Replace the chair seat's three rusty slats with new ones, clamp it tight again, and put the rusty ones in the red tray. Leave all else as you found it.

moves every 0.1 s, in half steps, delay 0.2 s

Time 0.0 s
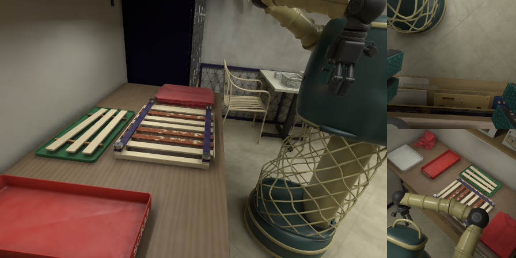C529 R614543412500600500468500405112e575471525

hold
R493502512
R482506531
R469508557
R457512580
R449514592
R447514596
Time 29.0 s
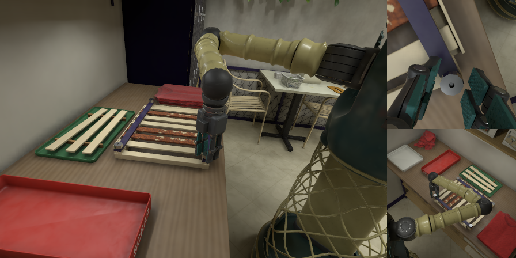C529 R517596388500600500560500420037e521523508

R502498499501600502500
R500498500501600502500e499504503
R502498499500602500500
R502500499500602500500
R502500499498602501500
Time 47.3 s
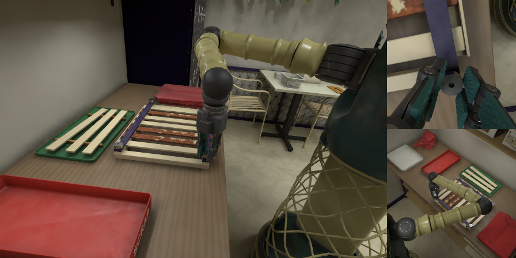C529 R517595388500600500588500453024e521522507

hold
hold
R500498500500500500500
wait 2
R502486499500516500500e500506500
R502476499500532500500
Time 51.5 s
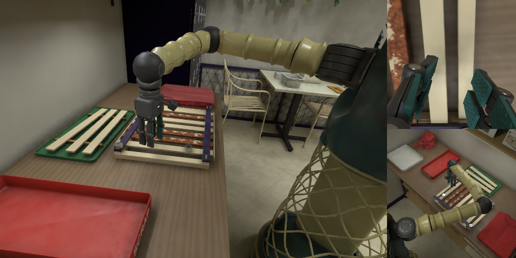C529 R464591397501600500454501411046e519522504

R414498491501538504500
R434498492501538504500
R454498493499536503500
R476498497501524502500
hold
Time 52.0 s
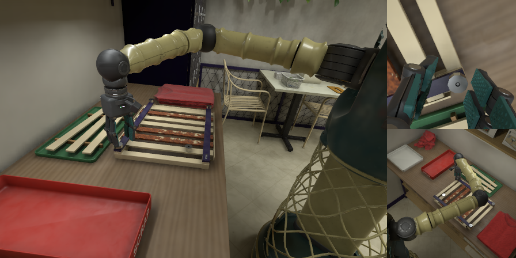C529 R445591395501600500429500430046e514520494

hold
hold
hold
R501514497498500501493
R501526497
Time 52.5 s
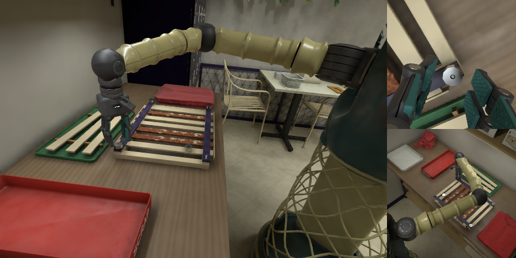C529 R443591395500600501424500435046e513519492

R502526499
R502520499500500500482
R502510499500498500500
R502500499500490500500
R502500499500456500500
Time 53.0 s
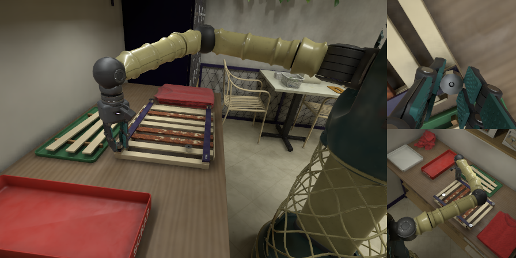C529 R443596394500600500424500435024e513521491

R502500499500420500500e500506500
R502500499500402500500
R502500499500398500500
R502500499500396500500
R502500499500398500500
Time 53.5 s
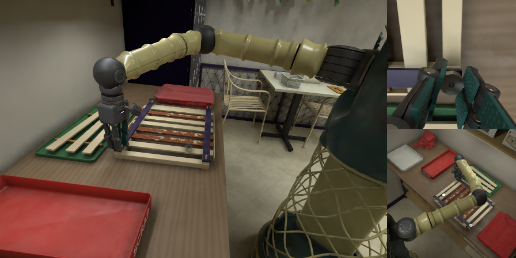C529 R443596394500600500483500401023e513521491

R502500499502416499513e499504498
R502500499502456499500
R502500499500506500500
R502498499498556501500
R503496501500588500500
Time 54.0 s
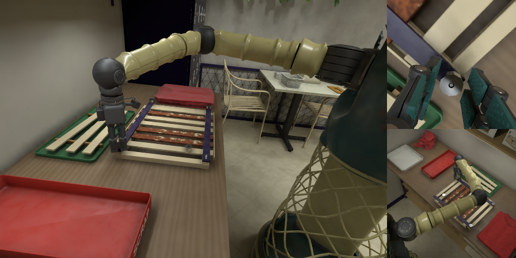C529 R443597394500600500535500406037e512522491

R502498499500600500500
R501498497501602502500e500502500
R500498500501600502500
R501498502500600500500
R502498499498602501500
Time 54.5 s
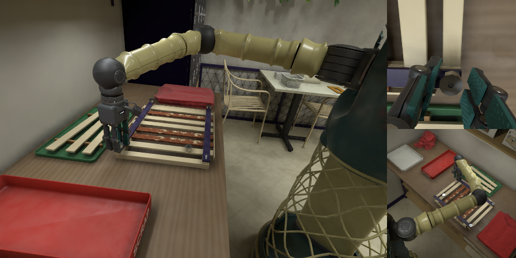C529 R443596394500600500449500414037e512521491

R502498499498600501500
R502498499500600500500e499502498
R502498499500600500500
R502500499500600500500
R502498499500600500500
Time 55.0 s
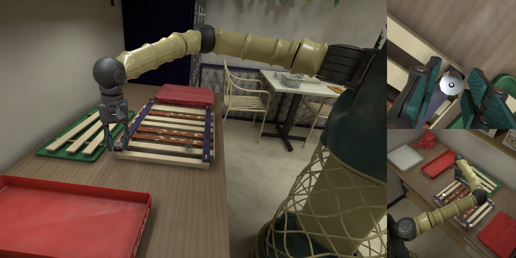C529 R443596394500600500400500490036e513521491

R503498501501600502500e499502498
R502498499501602502500
R500500500500602500500
R500498500500600500500
R502498499500600500500
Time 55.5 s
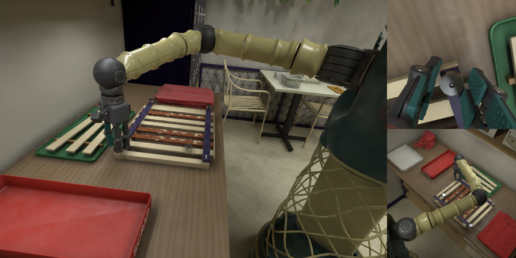C529 R443596394500600500427500569037e513521491

R503498498501600502500e500502500
R502498499501600502500
R502500499500602500500
R502498499500600500500
R503498501500600500500e501506504
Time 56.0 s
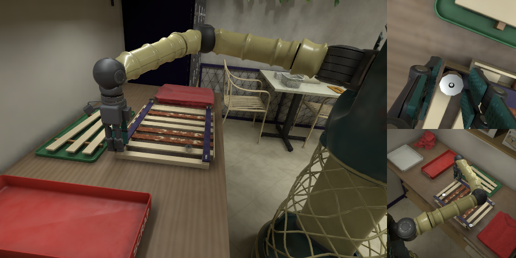C529 R443596394500600500513500599037e513520491

R502498499501600502500
R500500500501588502484
R502500499500550500500
R502498499500502500500
R502498499500450500500
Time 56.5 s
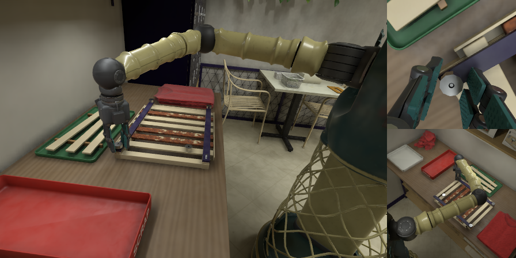C529 R443596394500600500584500554025e512520491

R502498499500414500500
R502498499500400500500
R502498499500396500500
R502498499500398500500e501506502
R502498499499398498500
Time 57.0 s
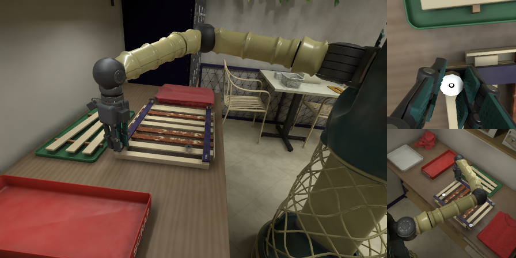C529 R443596394500600500527500596024e512520491

R502498499499398498500
R502498499500398500500
R502498499500398500500
R502498499500398500500
R502498499500398500500e500504500
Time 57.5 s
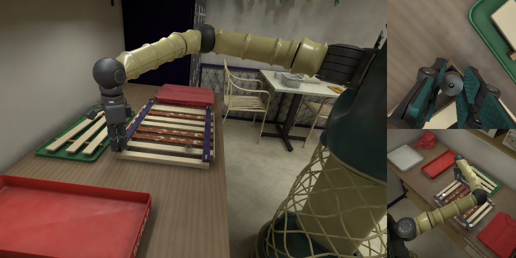C529 R443596394500600500445500584024e513520491

R502498499500398500500
R502498499500398500500
R502498499500400500500
R502498499502398499500e499504498
R502498499502398499500
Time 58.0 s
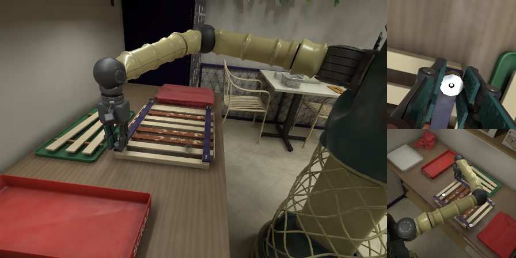C529 R443596394499600500400499494024e513520491

R502498499499398498500
R502498499499398498500
R502498499500398500500
R502498499500400500500e499504498
R502498499500398500500
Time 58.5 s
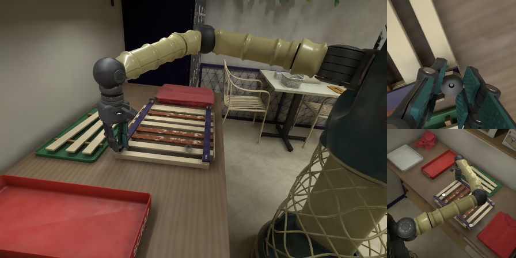C529 R443596394500600500439500421024e513521491

R502500499500398500500
R502500499500398500500
R502500499500406500514
R502500499500440500512
R502498499500476500500
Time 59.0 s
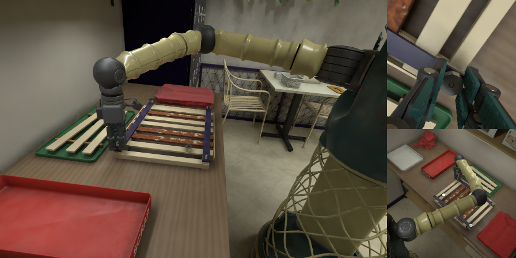C529 R443596394500600500536500407029e513521491

hold
hold
hold
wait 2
R500498500500542500500
R500498500501586502500
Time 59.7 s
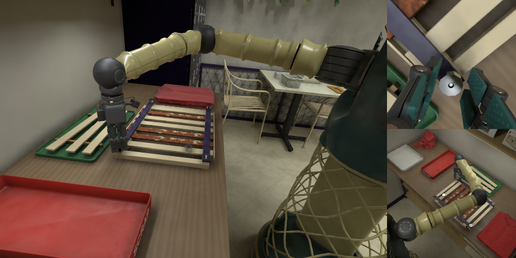C529 R443596394500600500546500411036e513521491

R502498499501602502500
R503498501500602500500
R503498501500602500500
R502498499500602500500e499502498
R502498499500600500500
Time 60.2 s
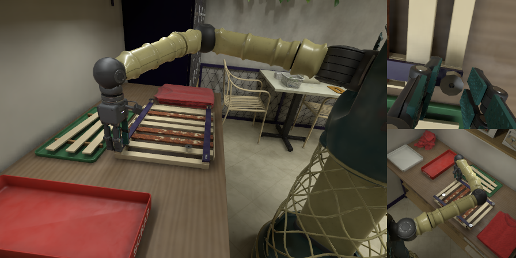C529 R443596394500600500470500405036e513520491

R500498500500600500500
R502498499500602500500
R502498499500602500500
R502498499501602502500e501502502
R502498499501602502500
